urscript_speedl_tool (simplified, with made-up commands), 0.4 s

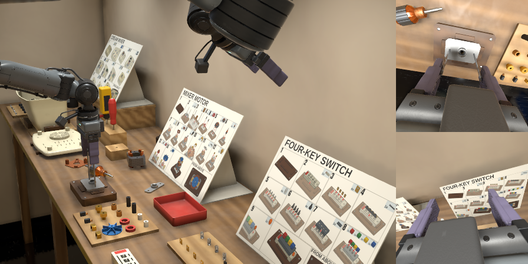R 153 239 1172, 66 65 37, 42 9 -90, 94. L -339 590 1578, 0 100 1, 45 1 -89, 70. Base. Camera 720, 0 31 95, 100 0 0

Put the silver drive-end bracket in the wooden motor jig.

right: speedl(in_tool([0.000, 0.000, 0.000, 0.00, 0.00, 0.00]), a=5)
right: rq_move(0)
left: speedl(in_tool([0.000, 0.000, 0.007, -0.02, -0.01, 0.00]), a=5)
left: rq_move(95)
set_base([0.000, 0.000, 0.000])
